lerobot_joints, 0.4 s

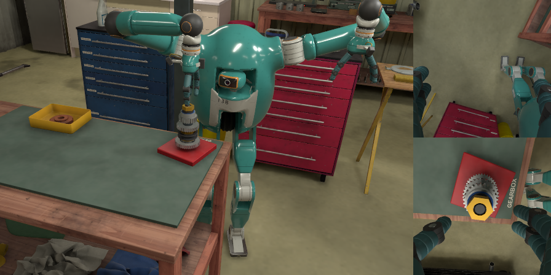R joints 123 72 -78 110 -66 95 75, 431 -178 225, 1 0 -100, -98 18 0, 78, tips 0 -48 146, 12 47 147, -12 46 147. L joints 112 112 -63 115 -60 110 -55, 327 404 279, -1 0 -100, 0 -100 0, 126, tips 0 75 145, 12 -74 147, -12 -74 147. Torso joints 442. Base. Camera 1593 -148 698, -88 2 -48, 0 100 4
{"right_j1.pos": 122.6, "right_j2.pos": 72.4, "right_j3.pos": -78.2, "right_j4.pos": 109.7, "right_j5.pos": -65.5, "right_j6.pos": 94.6, "right_j7.pos": 75.3, "right_grip.pos": 61, "right_thumb_x.pos": 0.0, "right_thumb_y.pos": -48.2, "right_thumb_z.pos": 145.5, "right_index_x.pos": 11.5, "right_index_y.pos": 46.7, "right_index_z.pos": 146.7, "right_middle_x.pos": -11.5, "right_middle_y.pos": 46.0, "right_middle_z.pos": 146.9, "left_j1.pos": 111.8, "left_j2.pos": 112.2, "left_j3.pos": -63.0, "left_j4.pos": 115.0, "left_j5.pos": -60.4, "left_j6.pos": 110.2, "left_j7.pos": -55.0, "left_grip.pos": 100, "left_thumb_x.pos": 0.0, "left_thumb_y.pos": 75.1, "left_thumb_z.pos": 145.4, "left_index_x.pos": 11.5, "left_index_y.pos": -74.0, "left_index_z.pos": 146.6, "left_middle_x.pos": -11.5, "left_middle_y.pos": -74.0, "left_middle_z.pos": 146.6, "t1.pos": 441.6, "forward.pos": 0.0, "left.pos": 0.0, "turn_left.pos": 0.0}

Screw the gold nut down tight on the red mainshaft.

{"right_j1.pos": 128.5, "right_j2.pos": 72.7, "right_j3.pos": -74.6, "right_j4.pos": 116.3, "right_j5.pos": -58.4, "right_j6.pos": 96.8, "right_j7.pos": 68.7, "right_grip.pos": 63, "right_thumb_x.pos": 0.0, "right_thumb_y.pos": -49.5, "right_thumb_z.pos": 145.4, "right_index_x.pos": 11.5, "right_index_y.pos": 48.4, "right_index_z.pos": 146.5, "right_middle_x.pos": -11.5, "right_middle_y.pos": 47.6, "right_middle_z.pos": 146.8, "left_j1.pos": 112.1, "left_j2.pos": 112.3, "left_j3.pos": -62.7, "left_j4.pos": 114.9, "left_j5.pos": -60.2, "left_j6.pos": 110.6, "left_j7.pos": -54.9, "left_grip.pos": 100, "left_thumb_x.pos": 0.0, "left_thumb_y.pos": 75.1, "left_thumb_z.pos": 145.4, "left_index_x.pos": 11.5, "left_index_y.pos": -74.0, "left_index_z.pos": 146.6, "left_middle_x.pos": -11.5, "left_middle_y.pos": -74.0, "left_middle_z.pos": 146.6, "t1.pos": 440.1, "forward.pos": 0.0, "left.pos": 0.0, "turn_left.pos": 0.0}
